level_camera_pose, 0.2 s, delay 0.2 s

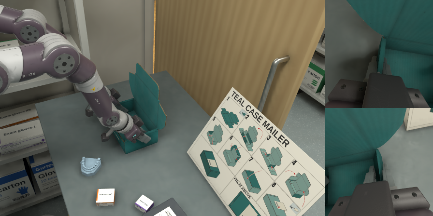R -35 797 778, 51 79 34, 48 7 -87, 22. L -134 822 957, 53 79 31, 48 2 -88, 13. Base. Camera 846, 3 64 76, 100 -4 0
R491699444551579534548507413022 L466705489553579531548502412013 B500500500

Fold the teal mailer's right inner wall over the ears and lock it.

R492702444559576528548496412013 L466708489553579532547504412005
